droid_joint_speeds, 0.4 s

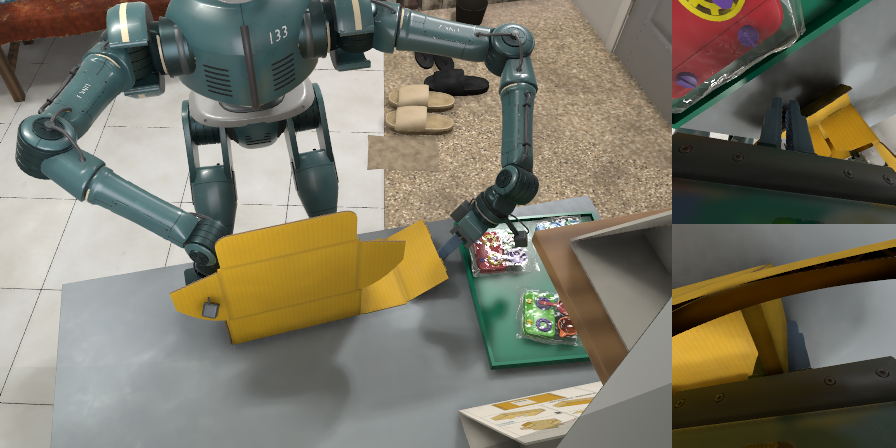R joints 100 26 -118 90 -80 67 -124, 493 -116 774, 1 0 -100, 6 -100 0, 9. L joints 81 70 -97 89 124 -65 48, 459 319 784, 4 -58 -81, 66 -60 46, 7. Torso joints 278. Base. Camera 1147 -24 1824, -61 11 -79, 19 98 -1

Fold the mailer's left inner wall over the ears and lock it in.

[0.01, 0.00, 0.00, 0.00, 0.01, 0.01, 0.00, 1.00, 0.14, -0.08, -0.07, 0.15, 0.14, 0.10, 0.03, 0.80, -0.006, 0.000, 0.000, 0.000]
